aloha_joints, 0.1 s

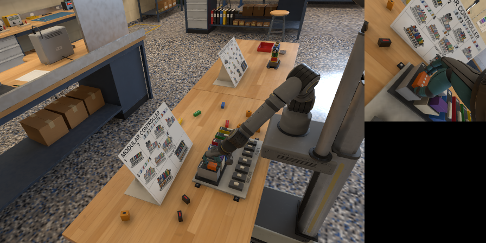R joints -89 37 -34 108 -30 26 89, 362 350 101, -1 -1 -100, 100 -2 -1, 36, tips 12 14 104, 18 62 105, 3 62 105. Torso joints 582. Base. Camera 123 1027 889, 39 -70 -60, -90 -43 -7
[-1.549, 0.651, -0.595, 1.883, -0.516, 0.461, 1.557, 0.44, 0.012, 0.014, 0.104, 0.018, 0.062, 0.105, 0.003, 0.062, 0.105, 0.582, 0.000, 0.000, 0.000]

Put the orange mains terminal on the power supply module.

[-1.549, 0.650, -0.593, 1.884, -0.514, 0.463, 1.555, 0.48, 0.012, 0.012, 0.104, 0.017, 0.063, 0.105, 0.003, 0.064, 0.105, 0.582, 0.000, 0.000, 0.000]
